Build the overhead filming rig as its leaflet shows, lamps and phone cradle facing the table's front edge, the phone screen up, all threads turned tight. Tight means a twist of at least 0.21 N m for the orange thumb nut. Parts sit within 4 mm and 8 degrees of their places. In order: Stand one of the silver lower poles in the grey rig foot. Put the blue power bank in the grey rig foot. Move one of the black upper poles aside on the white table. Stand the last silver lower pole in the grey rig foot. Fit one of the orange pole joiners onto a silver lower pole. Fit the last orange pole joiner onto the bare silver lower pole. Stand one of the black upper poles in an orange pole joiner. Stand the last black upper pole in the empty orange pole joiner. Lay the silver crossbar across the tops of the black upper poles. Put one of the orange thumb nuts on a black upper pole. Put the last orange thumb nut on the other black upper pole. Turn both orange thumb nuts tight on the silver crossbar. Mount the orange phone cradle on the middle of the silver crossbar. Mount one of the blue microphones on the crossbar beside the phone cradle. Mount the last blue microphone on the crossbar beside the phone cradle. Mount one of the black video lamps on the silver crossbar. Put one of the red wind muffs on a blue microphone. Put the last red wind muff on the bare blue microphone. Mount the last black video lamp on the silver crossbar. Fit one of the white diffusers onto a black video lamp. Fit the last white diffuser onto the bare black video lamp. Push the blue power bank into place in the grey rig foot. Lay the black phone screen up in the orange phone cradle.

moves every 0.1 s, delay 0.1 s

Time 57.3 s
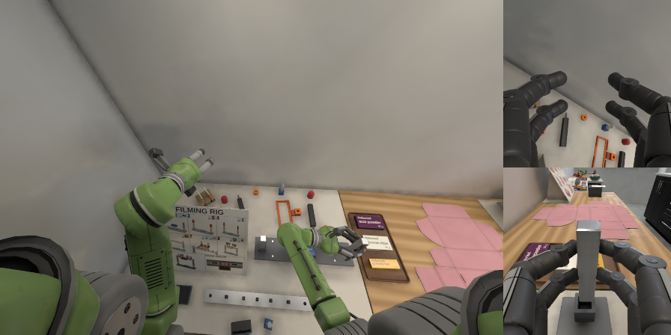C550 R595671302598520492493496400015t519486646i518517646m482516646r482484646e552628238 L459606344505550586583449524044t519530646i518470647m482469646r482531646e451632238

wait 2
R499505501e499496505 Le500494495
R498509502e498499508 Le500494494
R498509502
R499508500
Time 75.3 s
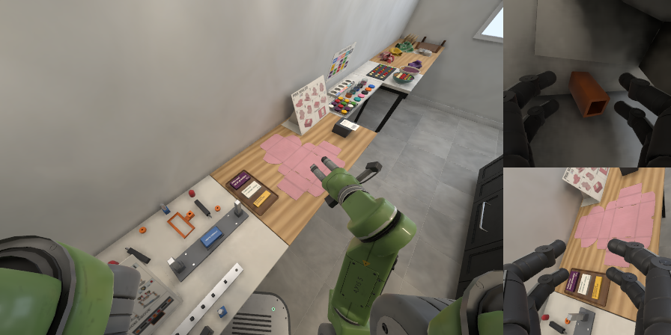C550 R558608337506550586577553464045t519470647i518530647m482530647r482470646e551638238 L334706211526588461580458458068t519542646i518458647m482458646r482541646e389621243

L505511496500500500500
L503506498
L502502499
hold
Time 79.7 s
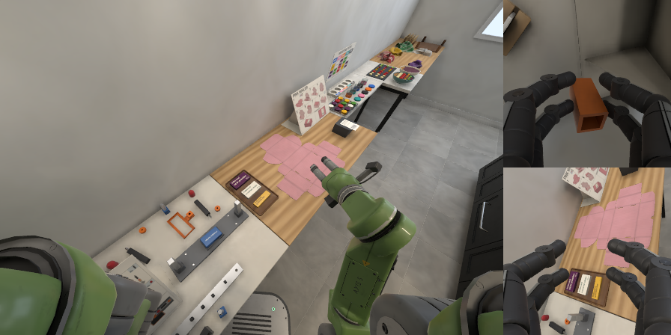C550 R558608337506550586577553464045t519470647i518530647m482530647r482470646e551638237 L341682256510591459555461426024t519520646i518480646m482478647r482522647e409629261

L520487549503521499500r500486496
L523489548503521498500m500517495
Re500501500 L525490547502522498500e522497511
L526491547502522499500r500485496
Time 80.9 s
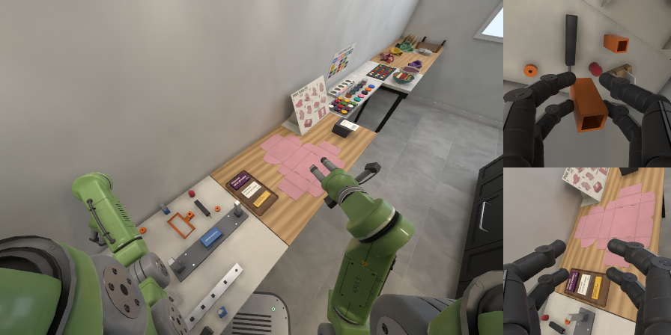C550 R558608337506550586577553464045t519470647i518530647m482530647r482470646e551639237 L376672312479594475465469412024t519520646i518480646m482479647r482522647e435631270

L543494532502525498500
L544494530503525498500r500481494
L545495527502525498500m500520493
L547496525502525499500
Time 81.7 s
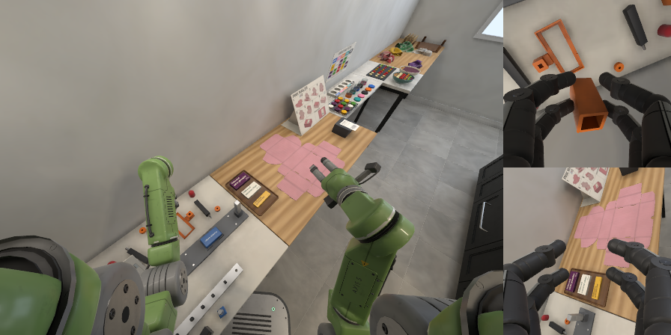C550 R558609337506550586577553464045t519470647i518530647m482530647r482470646e550639237 L418668338472596501410474464024t519520646i518480646m482478647r482522647e449632266

L551498514502525499500
L552498512502526498500
L552499511502526498500r500479492
L552501509502525499500m500522491
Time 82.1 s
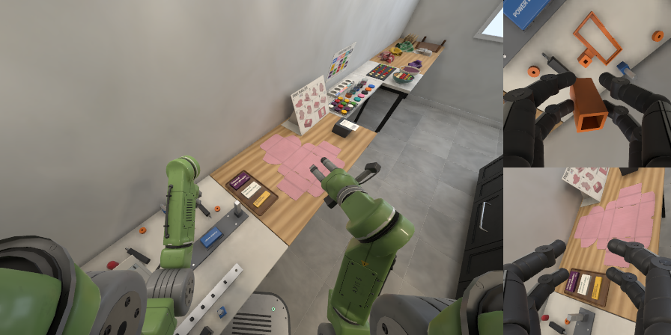C550 R558609337506550586577553464045t519470647i518530647m482530647r482470646e550639237 L440667345476596513403476500024t519520646i518480646m482478647r482522647e453634264

L552504507503525499500
L553506506503524499500r500479492
L553507505502524499500r500478492
L551507504502523499500m500523491
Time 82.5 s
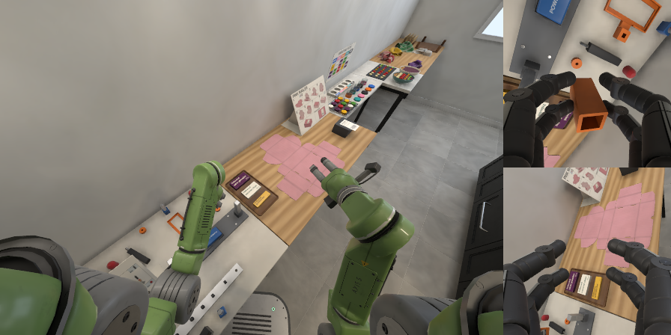C550 R558609337506550586577553464045t519470647i518530647m482530647r482470646e550639237 L464670348483596524409475534024t519520646i518480646m482478647r482521647e456636263

L545507503502520498500
L536506502501516498500
L524504501501511499500m500523490
L514502501501507499500m500524490r500477491
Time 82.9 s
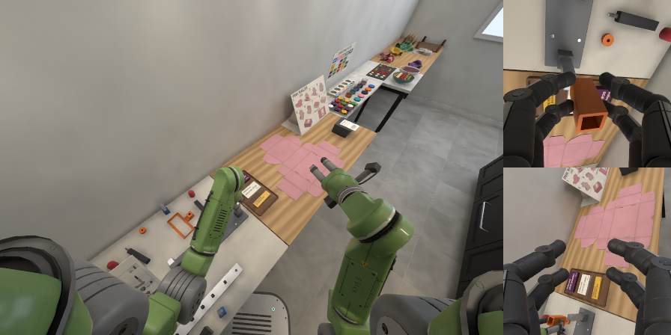C550 R558609337506550586577553464045t519470647i518530647m482530647r482470646e550639237 L480673349490595529420475555024t519520646i518480646m482478647r482521647e458637264

L506500500501504499500
hold
hold
Le500492499
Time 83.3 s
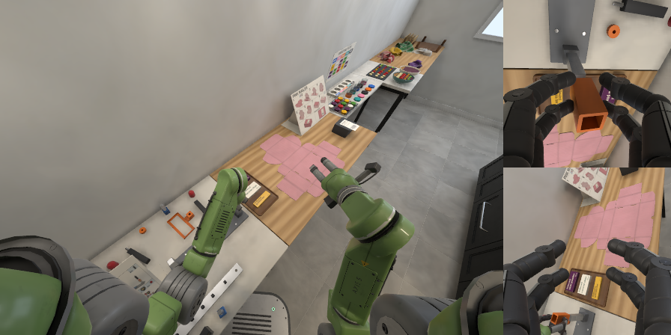C550 R558609337506550586577553464045t519470647i518530647m482530647r482470646e550639237 L482673350492595530422476558024t519520646i518480646m482479647r482521647e458638264

L500500499m500525489r500476491
hold
hold
hold
L499505499
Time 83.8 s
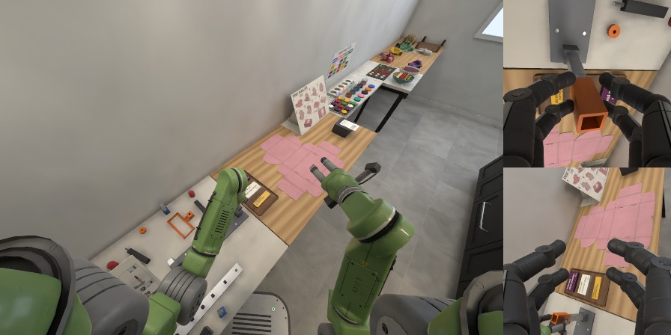C550 R558609337506550586577553464045t519470647i518530647m482530647r482470646e550639237 L482673350492595530422476558024t519520646i518480646m482479647r482521647e458637263

L498510499m500526489r500475490
L499510499
L500507499
L500506499
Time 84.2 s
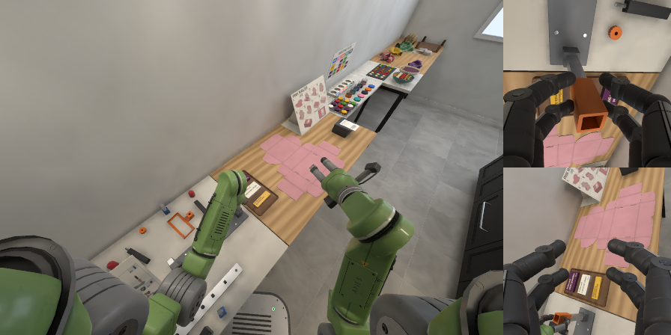C550 R558609337506550586577553464045t519470647i518530647m482530647r482470646e550639237 L481676350492595530422476558024t519520646i518480646m482479647r482521647e458638263

L499505499m500526488r500474490
L499503499
Lm500527488
hold
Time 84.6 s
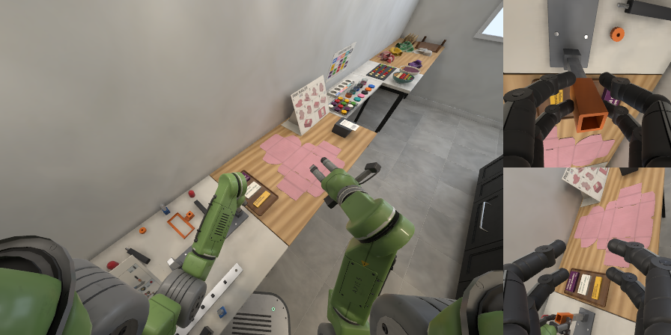C550 R558609337506550586577553464045t519470647i518530647m482530647r482470646e550639237 L481679350492595530422476558024t519520646i518480646m482479647r482521647e457638262

hold
Lr500473489
Lm500527488
L499500498
hold
Lm500528488
hold
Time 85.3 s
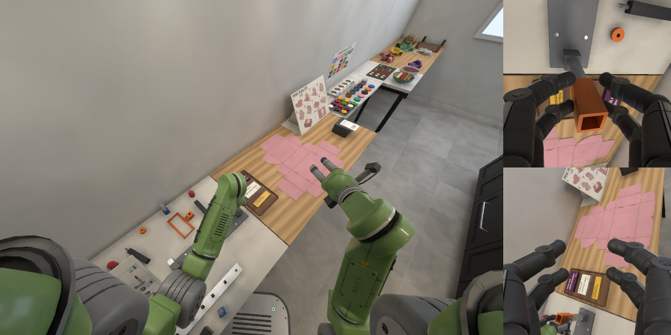C550 R558609337506550586577553464045t519470647i518530647m482530647r482470646e550639237 L481679350492595530422476558024t519520646i518480646m482479647r482521647e457639262

Lm500528487r500472488
hold
L500503499
L500508499
L500510499500501499500m500529487
L500510499r500471488
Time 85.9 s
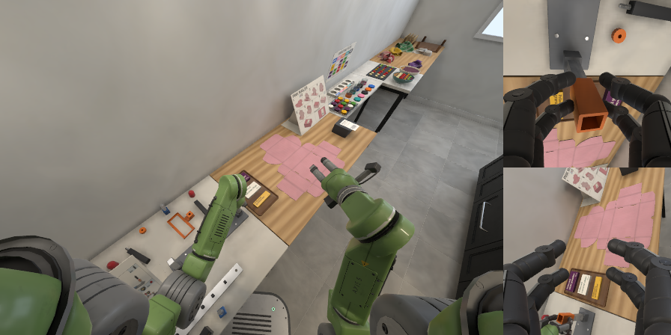C550 R558609337506550586577553464045t519470647i518530647m482530647r482470646e550639237 L481682350493595530422476558024t519520646i518480646m482479647r482521647e457639262

L499509499
L499507500t500503500i500497500m500526488r500475489
L500504499t500509500i500491500m500520490r500481491
Lt500511500i500489500m500515491r500485492
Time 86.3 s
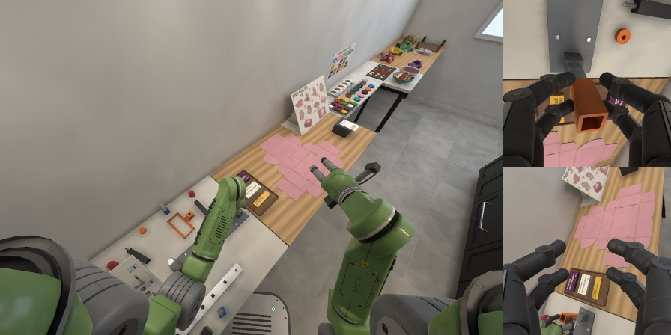C550 R558609337506550586577553464045t519470647i518530647m482530647r482470646e550639237 L481685350493595530422476558030t519523646i518477646m482479646r482521646e457640261

Lt500509500i500491500m500513492r500487493
Lm500512493r500489494
Lm500510495r500491496
Lm500509496r500493497
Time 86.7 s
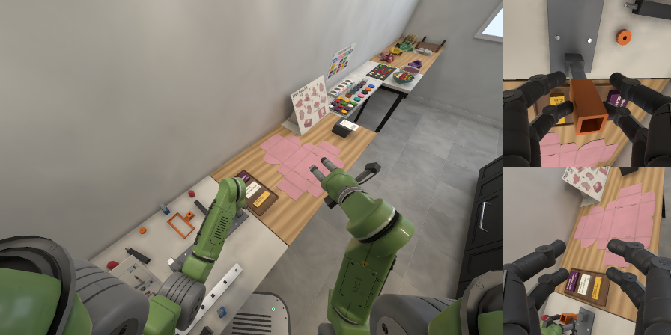C550 R558609337506550586577553464045t519470647i518530647m482530647r482470646e550639237 L481685350493595530422476558047t519532646i518469646m482478643r482522643e457640261

Lm500507497r500495498
R499500499t500503500i500497500m500497500r500502500 L500498499m500505498r500496499
R495504500497503503500t500505500i500495500m500495500r500504500 L500491499m500503500r500498500
R489510501493507507500t500505500i500495500 L499483499m500501501r500500501
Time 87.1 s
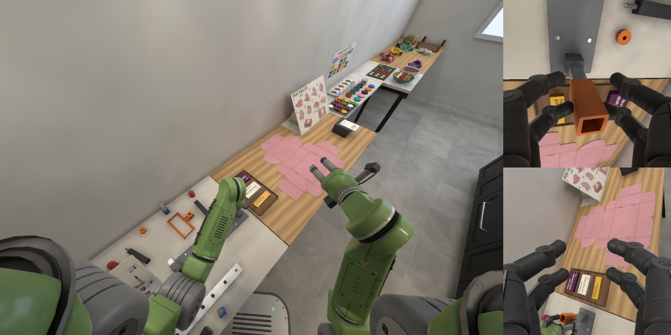C550 R557609337507552585575553462040t519472647i518529647m482528647r482471646e551639238 L481684350493595530422476558048t519532646i518468646m482477643r482523644e457640261

R483516503489510511500t500504500i500495500m500496500r500504500 L499474499m500500501r500501501
R479520505486513514500t500503499i500496499m500497499 L499467500501501500500t500498500i500501500m500500501r500501501
R478521505485514515500t500508498i500488497m500488497r500511498 L496464501504505501500m500499501r500502501
R477521505485515514500t500501500i500499500m500499500r500501500 L492463503507510501500t500499500m500495502r500505502
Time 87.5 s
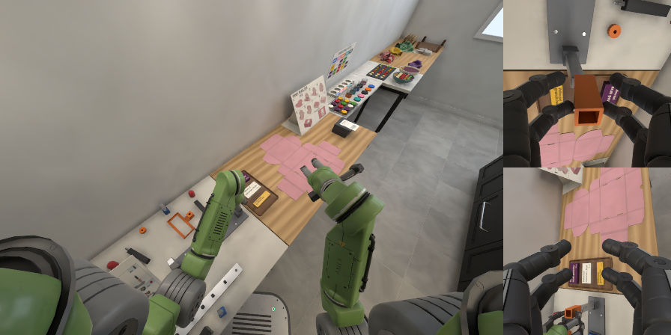C550 R549618339509568572556557439029t519477646i518522646m482523646r482476646e550635246 L480671350494594532424474560046t519531646i518469646m482477645r482525645e457637262

R477521505485515513500t500499501i500502501r500500501 L487461504510515502500m500494502r500505502
R477521504486515512500r500497501 L484460503513518503500m500494501r500505501
R478521504486516512500 L483459501515518504500
R478522505486517512500 L483457500515518506500
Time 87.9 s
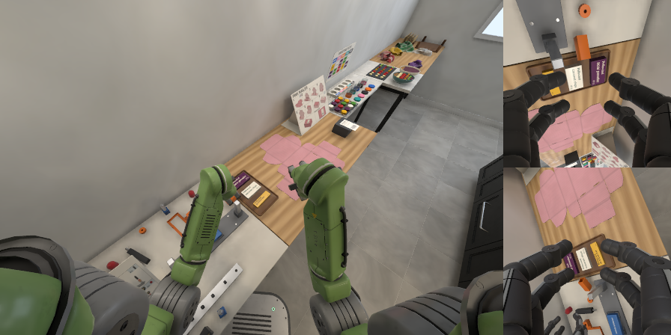C550 R541627341510582556532550420030t519477647i518523647m482523646r482476647e548631253 L475656352500588547439462570045t519531646i518469646m482471646r482529647e455636258

R479522506486517511500 L483456497516517508500
R479522506485517510500 L483455495516516509500
R479522506485517509500 L484454492516515510500
R479522505485517508500 L484454489516514511500
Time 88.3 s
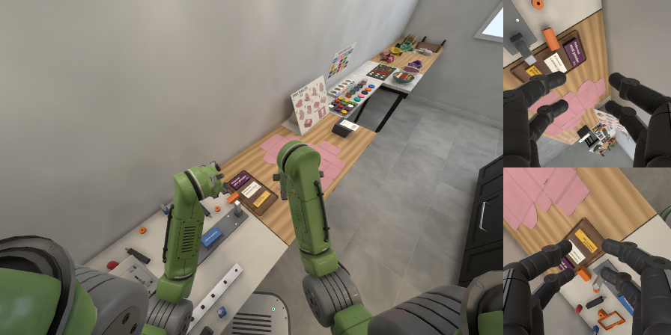C550 R530639344508595530498531405031t519477647i518524647m482524646r482476646e544624265 L467634351505573568467437570045t519531646i518469646m482470646r482531647e452635248

R479522505485518508500 L484453487517513512500
R479522505486518507500 L485454485517511513500
R482519504488516506500 L488460485514509512500
R486516503490513505500 L491467487511507511500
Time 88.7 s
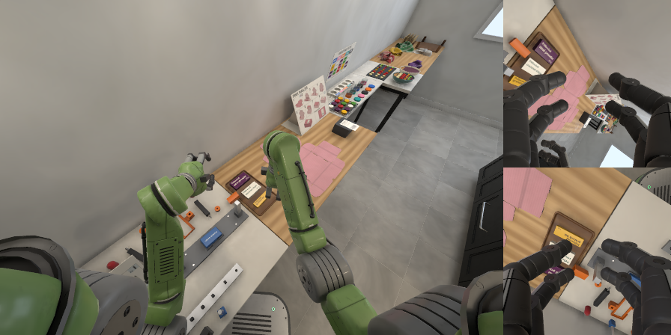C550 R522647345504599510474511404031t519477647i518524647m482524646r482476646e542619272 L462616346506558581489419558045t519531646i518469646m482470646r482531647e452634242

R491511502493509504500 L494478491508504508500
R495506501496505502500 L497487494505503504500
R499503499498502501500 L499494496
R500500499 L500497498501500501500
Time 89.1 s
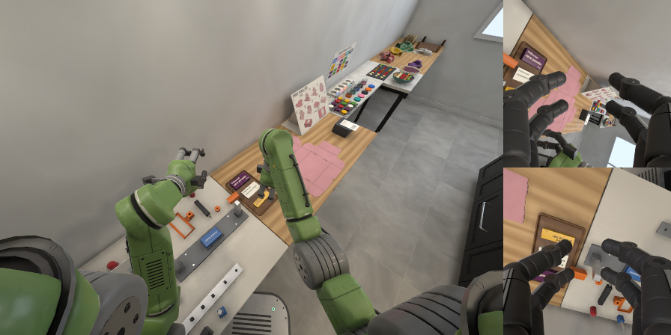C550 R518652346500600499462500408031t519477647i518524647m482524646r482476646e540616278 L459607343507550586500413550045t519531646i518469646m482470646r482531647e452634238

L500499499
Re502490495
Re502491495
Re502491495
R501500498 L501500499
Re502491494
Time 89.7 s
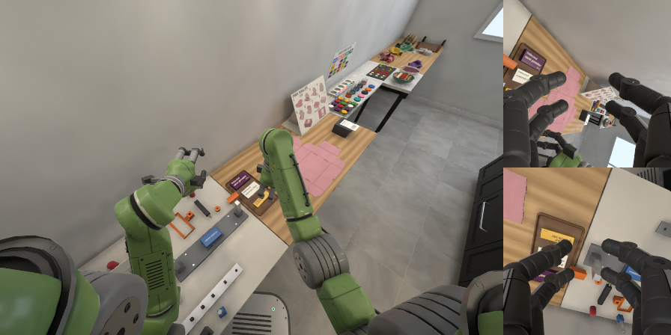C550 R518652346500600500462500408031t519477647i518524647m482524646r482476646e540617278 L459607343506550587501413550045t519531646i518469646m482470646r482531647e452634238

hold
Re502490495
Re502490495
Re502490495
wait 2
B500501502
B500502510
B499504521
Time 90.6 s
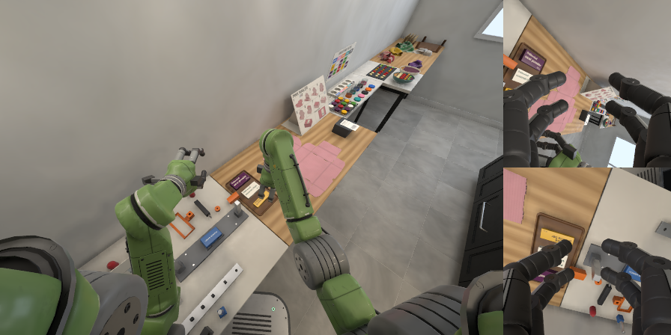C550 R518652346500600500462500408031t519477647i518524647m482524646r482476646e539617278 L459607343506550587501413550045t519531646i518469646m482470646r482531647e451634238

B498506532
B498508541
B497510550
B497512559
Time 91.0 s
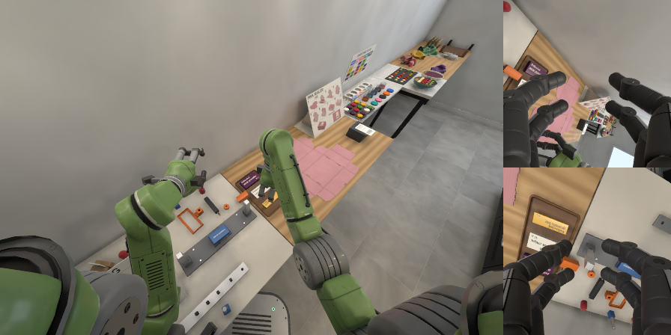C550 R518652346500600500462500408031t519477647i518524647m482524646r482476646e539617277 L459607343506550587501413550045t519531646i518469646m482470646r482531647e451634238

B496513566
B496514572
B495515575
B496515578
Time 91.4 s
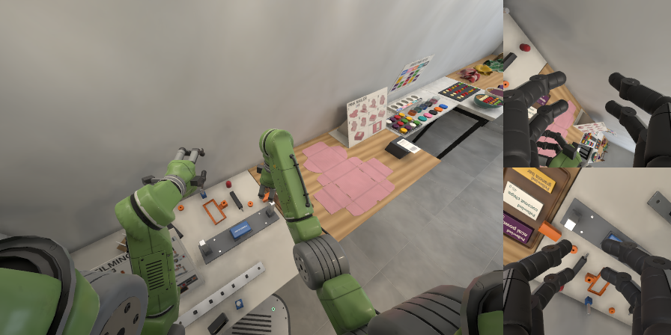C550 R518652346500600499462500408031t519477647i518524647m482524646r482476646e540617277 L459607343506550586501413550045t519531646i518469646m482470646r482531647e452634238

R500499498 B495515580
B495516580
B495516578
B496515574
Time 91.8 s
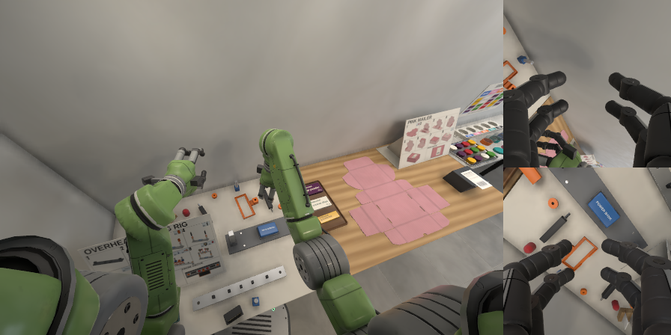C550 R518652346500600499462500408031t519477647i518524647m482524646r482476646e538617278 L459607343506550587501413550045t519531646i518469646m482470646r482531647e450634236

B496513569
B497512563
L503499499500500500500 B497511556
B498509547
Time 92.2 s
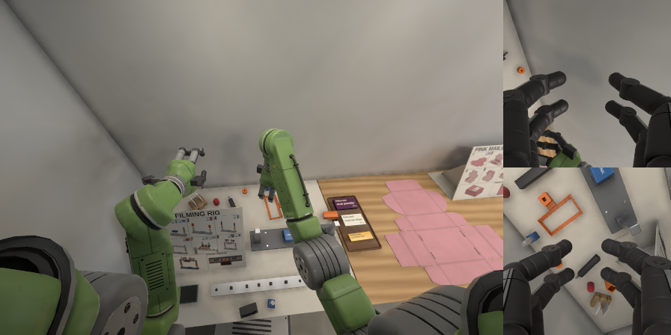C550 R518652346500600500462500408031t519477647i518524647m482524646r482476646e539617278 L459607343506550587501413550045t519531646i518469646m482470646r482531647e451634237

B498507538
B499505527
B499504517
hold
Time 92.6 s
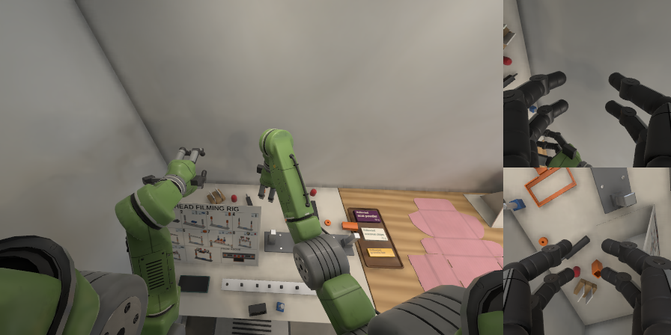C550 R518652346500600500462500408031t519477647i518524647m482524646r482476646e540617278 L459607344506550586501413550045t519531646i518469646m482470646r482531647e452634238

hold
hold
hold
hold
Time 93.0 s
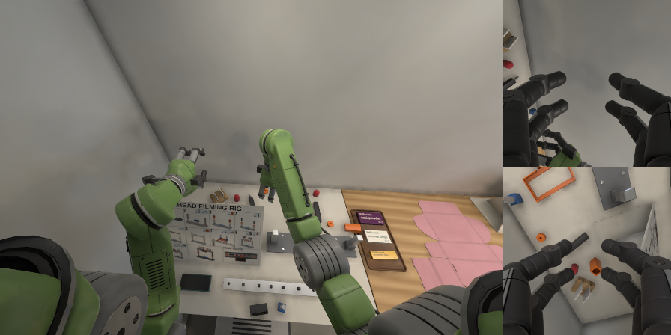C550 R518652346500600500462500408031t519477647i518524647m482524646r482476646e540617278 L459607344506550586501413550045t519531646i518469646m482470646r482531647e452634238

hold
R499498499
R496489501
R492477504499499499500
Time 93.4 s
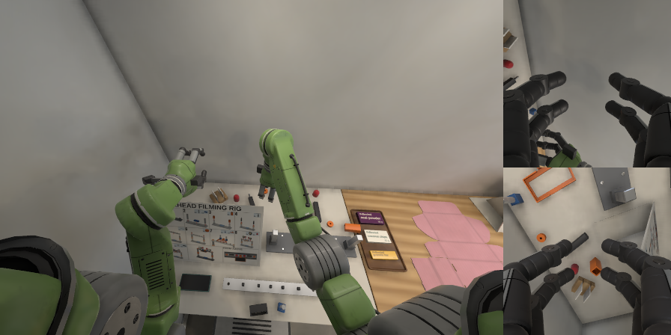C550 R518651346500600500462500408031t519477647i518524647m482524646r482476646e540616278 L459607343506550586501413550045t519531646i518469646m482470646r482531647e452634238

R488466506499499498500
R483462508499499497500
R473474511499498497500
R465494514e479484521
